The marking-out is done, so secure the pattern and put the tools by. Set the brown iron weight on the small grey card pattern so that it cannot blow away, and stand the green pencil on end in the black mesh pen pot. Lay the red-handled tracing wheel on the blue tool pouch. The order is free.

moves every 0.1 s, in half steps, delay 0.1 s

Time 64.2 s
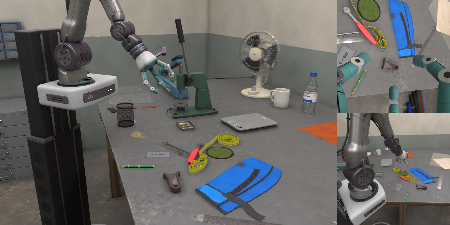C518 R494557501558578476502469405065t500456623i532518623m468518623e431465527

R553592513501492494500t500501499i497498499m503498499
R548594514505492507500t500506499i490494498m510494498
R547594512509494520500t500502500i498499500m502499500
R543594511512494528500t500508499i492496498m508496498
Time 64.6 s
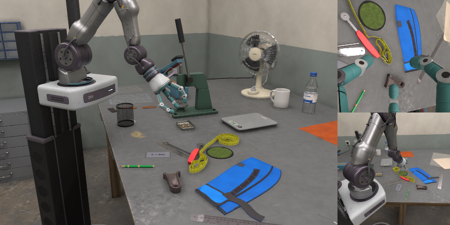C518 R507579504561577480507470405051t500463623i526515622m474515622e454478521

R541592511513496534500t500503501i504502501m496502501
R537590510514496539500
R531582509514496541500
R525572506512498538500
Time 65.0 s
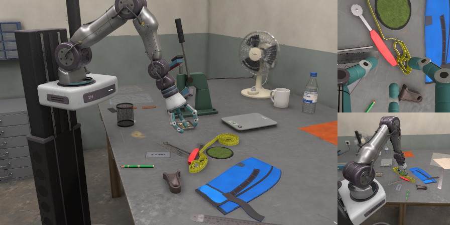C518 R514597506542590488515480403048t500468623i526515623m474515623e468492519

R520560503511498534500
R514552502509500530500
R508542501506500523500
R502532498505500517500
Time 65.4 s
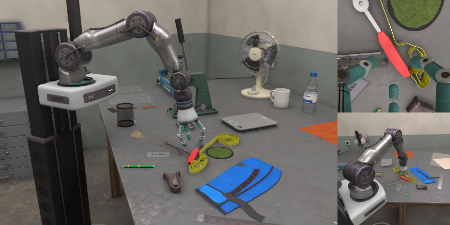C518 R519612508515599496520493402052t500467624i528516623m472516623e476507518

R500518498502500511500
hold
R498500500500500500500
hold
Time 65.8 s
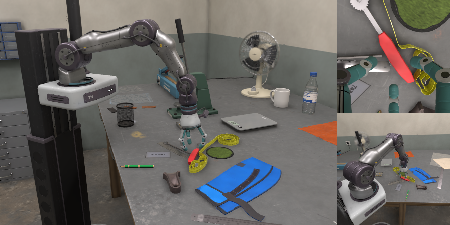C518 R519616508508600498520496402052t500467624i528516623m472516623e478514518

hold
hold
hold
R496496497
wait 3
R496502499
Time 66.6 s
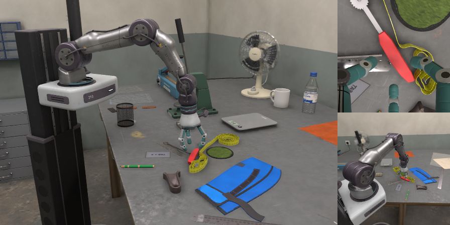C518 R519615508508600498520496402052t500467624i528516623m472516623e478514518

R496506499
R496508499
R498510500500502498500
R498510500
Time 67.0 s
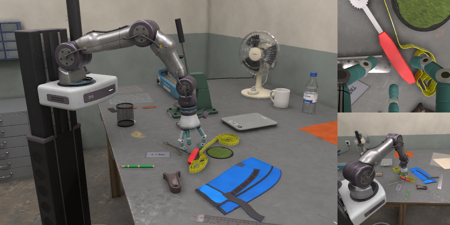C518 R519617508508600498520496402052t500467624i528516623m472516623e479515518

R496510499
R496510497
R496510497
R498510500
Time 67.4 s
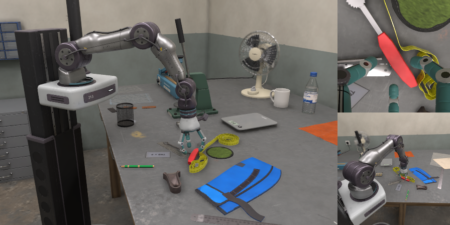C518 R519619508509600498519496402052t500467624i528516623m472516623e479516518

R498508500
R498508500
R498510498
R498510498
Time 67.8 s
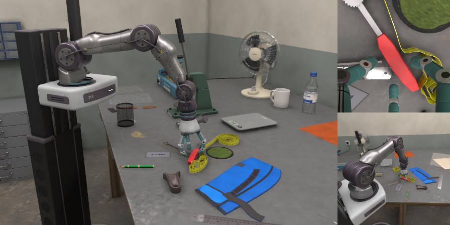C518 R519622508509600498519496402052t500467624i528516623m472516623e480518518

R496510499
R496510499
R498508500
R498508500
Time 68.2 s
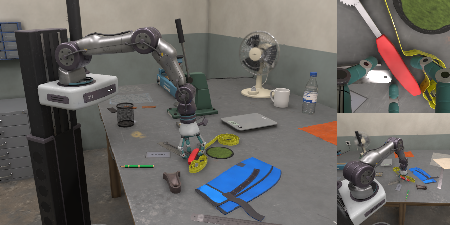C518 R519624508509600498519496402052t500467624i528516623m472516623e480520517

R498510500
R498498500
hold
hold
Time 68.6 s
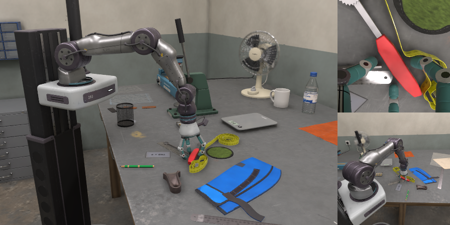C518 R519624508509600498519496402052t500467624i528516623m471516623e480521517

hold
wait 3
R496498499t500507500i495497500m505497500
Rt500513500i489494500m511494500
Rt500513500
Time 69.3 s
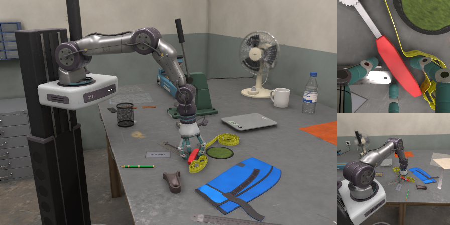C518 R518624508509600498519496402047t500471624i527515623m473515623e480521517

R498498498t500513500i489494500m511494500
Rt500510500i489493500m511494500
Rt500503498i495497498m504498498
R498498500t500507496i487493493m509495495
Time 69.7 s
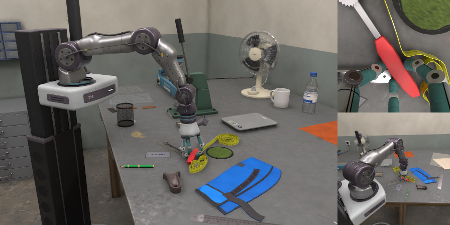C518 R519624508509600498519496402027t500482625i520511626m483510625e480521517

Rt500512493i480489488m514492491
Rt500513493i479488487m515492491
Rt500511494m513493493
Rt500509495i480488489m510495495
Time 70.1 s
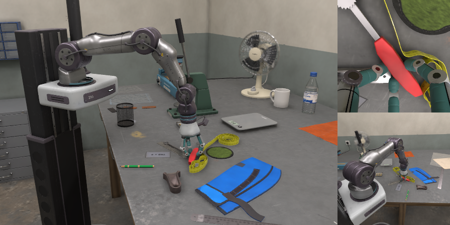C518 R519624508509600498519496402022t500485622i520512624m487508621e480521517

Rm509496496
Rm509497496
R498496500i480488489m509498496
R498482500t501507497i480488489m509498496
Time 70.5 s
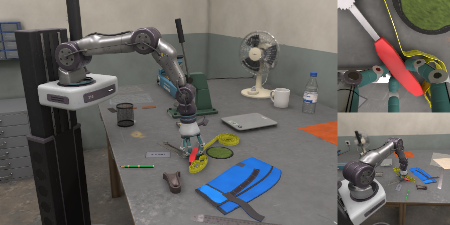C518 R519624508509600498519496402022t500486621i521512624m488507621e480521517

R499464496t501507497i480487489m509499496
R500442488498502498500t501507497i480487489m509499496
R506428477499504494500t501507496i480487489m509499496
R520434455496508485500t501507496i480487489m510500496
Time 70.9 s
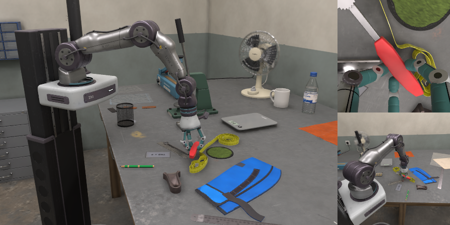C518 R519617507509600497519496402022t500486621i521512624m488507621e479515517

R532450430493510479500t501507497i480487489m510500497
R540472413490512474500t501507497i480487489m509501497
R544488406488512472500t501507497i480487489m509501497
R544496404488512474500t501507497i480486489m509501497
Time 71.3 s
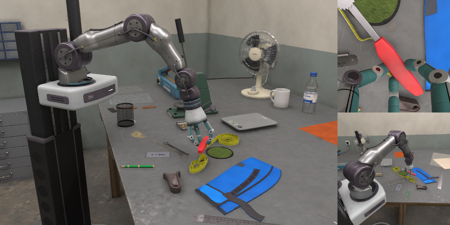C518 R528606492525596490509488401022t500486621i521512624m488507621e475510512

R542498404488512474500t501507497i479486489m509502497
R541500407488512474500t501507497i479486488m509502497
R539502411488510476500t501507497i479486488m509503497
R535512421487508480500t501507497i479486488m509503497
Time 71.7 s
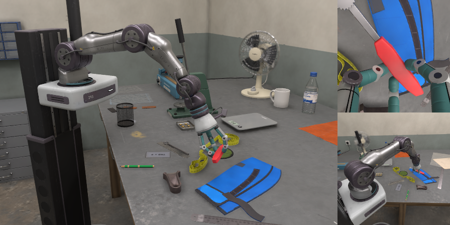C518 R538606472540589480498479402022t500486622i521512624m488507621e474517504

R527524435489506482500t501507497i479486488m509503497
R517536456492504487500t501507497i480486488m509504497
R511542471493502491500t501506497i480486488m509504497
R504540487495500493500t501507497i480486488m509504497
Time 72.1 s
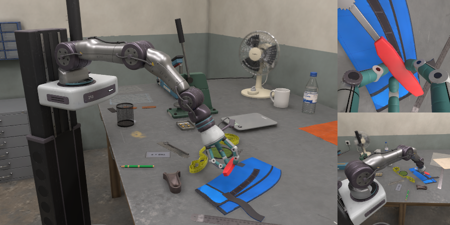C518 R544612461549583473492473404022t500486622i521512623m487507621e474530500

R499530494497500495500t501507497i480485488m509504498
R496516497t501507497i480485488m509504498
Rt501507497i480485488m509504498
Rt501507497i480485488m509504498
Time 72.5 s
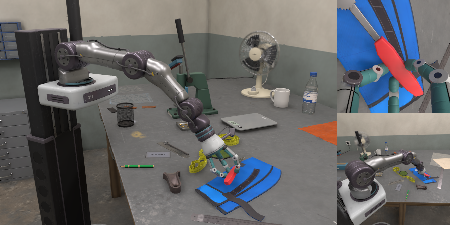C518 R545617459551581471491472405022t500486622i521512623m487507621e474538499

Rt501507497i480485488m509504498
R498500500t501507497i480485488m509504498
R498504500t501507496i480485488m509504497
R498508500t501507496i480485488m509504497
R498508502498500498500t501507497i480485488m509504497
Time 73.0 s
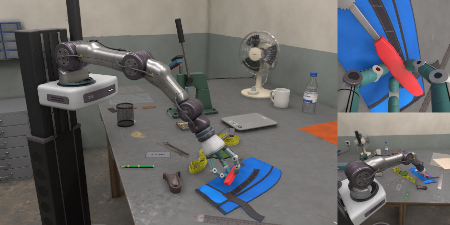C518 R545618459551581471491472405022t500486622i520512623m487507621e474539499

R498508502t501507497i480485488m509504498
R498508500t501507497i480485488m509504498
R498510500t501507497i480485488m509504498
R498510500t501507497i480485488m509504497
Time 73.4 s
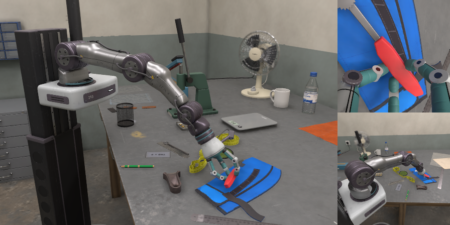C518 R545620459551581471491471405022t500486622i520512623m487507621e474541499

R496510499t501507497i480485488m509504497
R496508499t501507497i480485488m509504498
R498508500t501507497i480485488m509504498
R498508500t501507497i480485488m509504498
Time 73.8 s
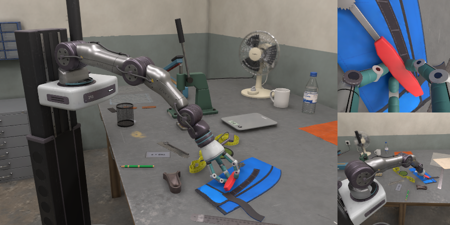C518 R545622459551581471491471405022t500486622i520512623m487507621e474544499

R498510500t501507496i480485488m509504497
R496510499t501507496i480485488m509504497
R498508500t500510495i480488490m512493493
R498498500t500505498i485491494m506496497
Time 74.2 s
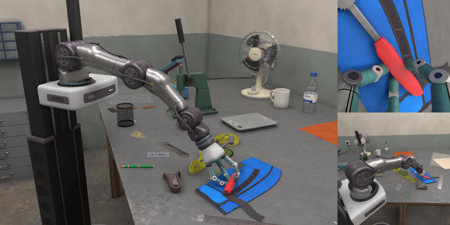C518 R545624459552580471491471405022t500486621i520512623m487507621e473547500

Rt500494501i496497498m496502501
Rt500486502i503502500m488507503
Rt500485502i504502500m487508503
Rt500484502i504502500m486508502
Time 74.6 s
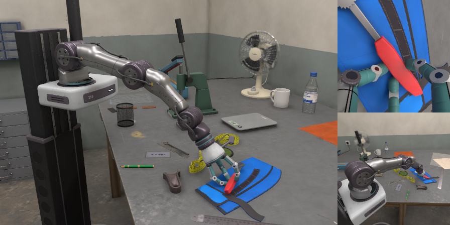C518 R545624459552580471491471405026t500483621i522513623m486508621e473547500

Rt500486502m487508502
Rt500487502m488507502
R496500501t500488502m489506502
R494498501i499500500
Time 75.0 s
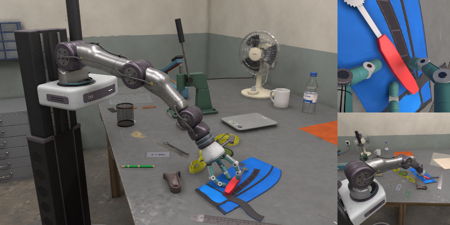C518 R545623459552580470491471405041t500474622i525515623m477513622e473546500

R496496499t500490502m491505502
R496496499t500496500i497498499m498501500
Rt500507499i491495497m509495498
Rt500515496i485492494m517490494
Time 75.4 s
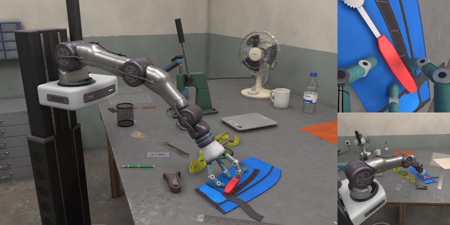C518 R545622459552580471491471405049t500467623i525514623m472516623e474544500

Rt500517496i484491493m519489493
R498498500500500500500t500498501i507504502m496502501
hold
Rt500491503
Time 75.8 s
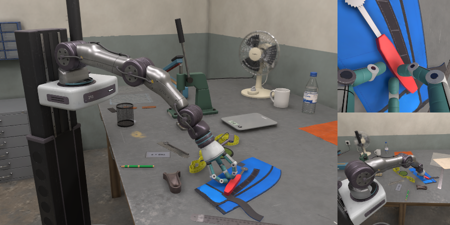C518 R545623459551581471491471405018t500481620i511506618m488507618e474544500

R496498499
R496494499
R496480499
R494462499
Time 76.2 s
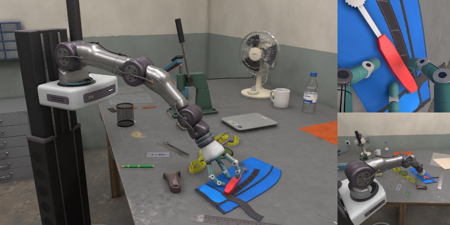C518 R545622460551581471491471405043t500472623i524514623m476514623e474544499

R488440500500502498500
R478426500499506494500t500493500i506504500m493504500
R453428500500510490500t500484500i514508500m486508500
R427440500500516486500
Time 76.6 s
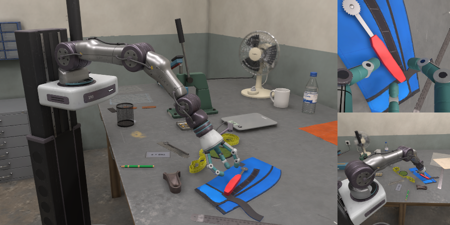C518 R543611460553579470489471405046t500470623i526515623m475515623e474529499

R407462499506522489500
R397482499511524496500
R399500498520526511500m498501500
R408510495529524523500
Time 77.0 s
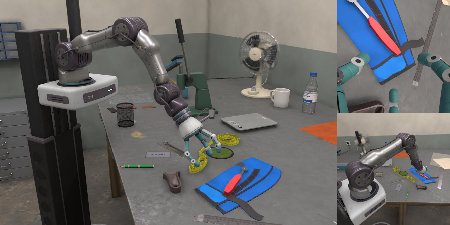C518 R526602460554576464473476407074t500456623i538522623m462522623e468510497

R424516494531520531500
R440520494533516536500
R456526497531512533500
R468530497527510531500
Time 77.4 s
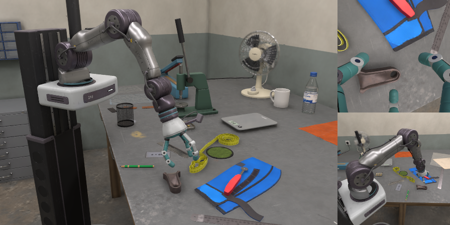C518 R510605459532592475463488408076t500456623i538522623m462522623e464506494

R478532496522508526500
R487534496519506521500
R492532497514504516500
R496526499508502511500
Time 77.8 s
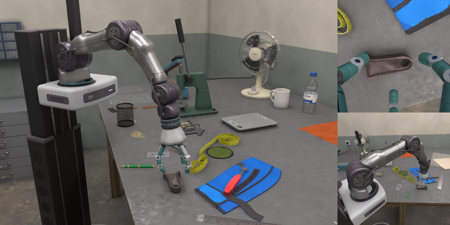C518 R505612459512599490459496409076t500456623i538522623m462522623e465515491

R496514499505500505500
hold
hold
hold
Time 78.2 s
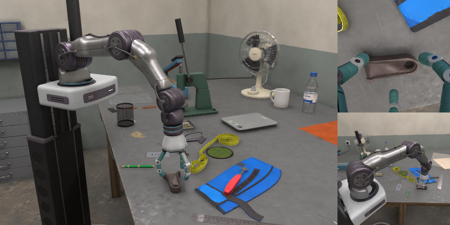C518 R504616459507600495458498409076t500456623i538522623m462522623e466521490

R498502502
R499506504
R499508506
R499510506500498500500
R499510506
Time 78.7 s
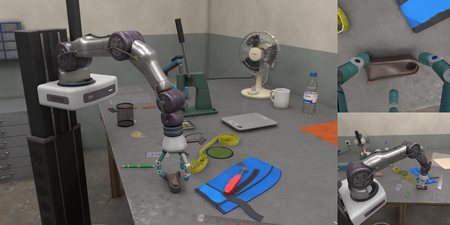C518 R504617460507600494458498409076t500456623i538522623m462522623e466522490

R500510502
R500510500
R498510500
R498510502
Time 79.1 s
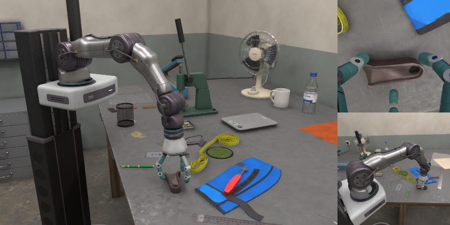C518 R505619460507600495459498409076t500456623i538522623m462522623e467524490

R498510500
R498510500
R498510500
R498510500
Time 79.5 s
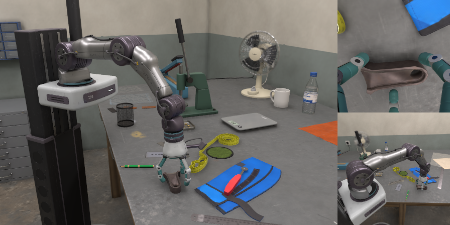C518 R505621461507600495459498409076t500456623i538522623m462522623e467526490

R498510500
R498510500
R498510500
R498512500
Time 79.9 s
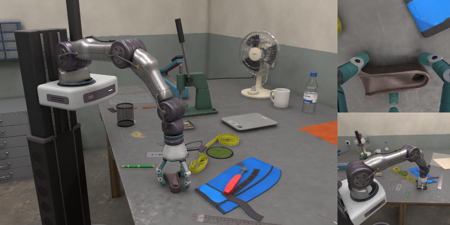C518 R505624461507600495459498409076t500456623i538522623m462522623e467528490

R498498500m500500501
hold
hold
hold
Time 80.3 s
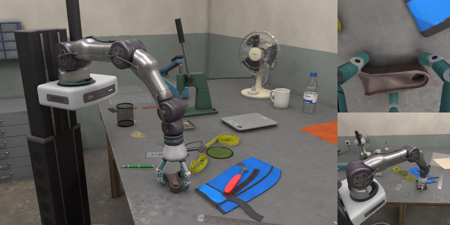C518 R504624461506600495459498409076t500456623i538522623m461522623e467528490

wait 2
R498498502
R498496502t500506500i495497500m505497500
R498496500t500512500i489494500m510494500
Rt500512500m510494500
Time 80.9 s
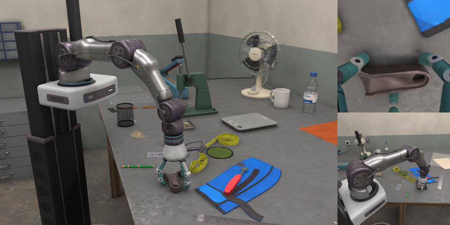C518 R505624461507600495459498409074t500456623i538522623m462522623e467528490

Rt500512500i490494500m510494500
Rt500512500i490494500m508496500
Rt500512500i490494500m499500500
Rt500512499
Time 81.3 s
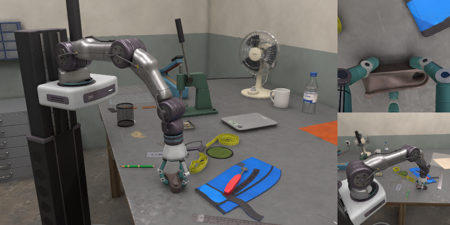C518 R504624461507600495459498409048t500472623i526515623m471517624e467528490

Rt500507497i489494496m515492495
Rt500511494i481490490m528484488
Rt500510494i481490489m531482486
Rt500512495i480490490m532482486
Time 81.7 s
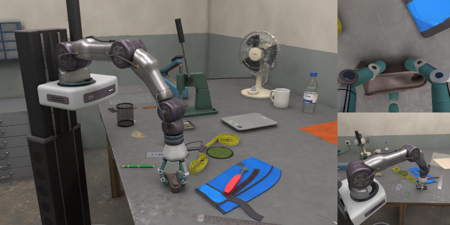C518 R505624461507600495459498409039t500480622i520512622m470517623e467528490

Ri483493492m533482485
Ri484494493m532482486
Ri485495493m531483487
Ri484496493
R498496500i484496493m532482486
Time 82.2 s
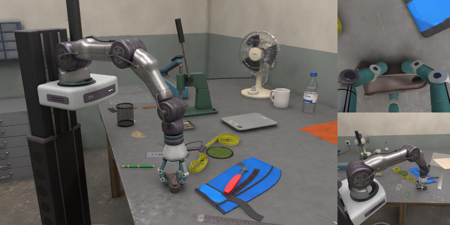C518 R505624461507600495459498409035t500483621i517510621m469518623e467528490

R496482501t499509496i484497494
R495464503498498498500t499509496i484498494
R494440511498492500500t499512494i481497491m535480482
R490424523500486502500t499514493i478496489m538478479
